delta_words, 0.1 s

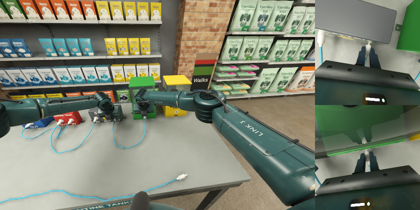R -84 444 530, -6 91 41, 99 0 14, 13. L -270 444 501, -6 91 42, 99 1 11, 13. Base. Camera 497, 0 56 83, 100 0 0

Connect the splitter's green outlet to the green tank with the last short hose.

R right 1 down 1 away 8 tipaway 1 close 13 L left 3 up 3 away 14 tipaway 2 close 13
